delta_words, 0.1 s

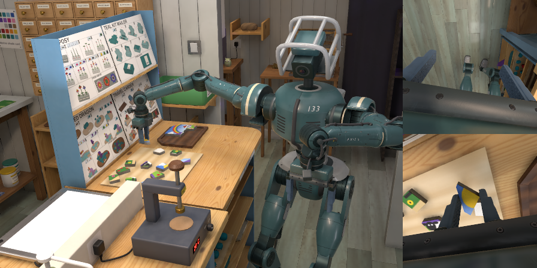R -321 805 1866, 0 100 0, 45 0 89, 32. L 281 676 1045, 0 100 0, -82 0 57, 110. Base. Camera 886, -2 39 92, 100 5 0

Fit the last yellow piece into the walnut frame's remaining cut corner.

R right 34 up 2 away 50 cw 14 close 2 B500500500
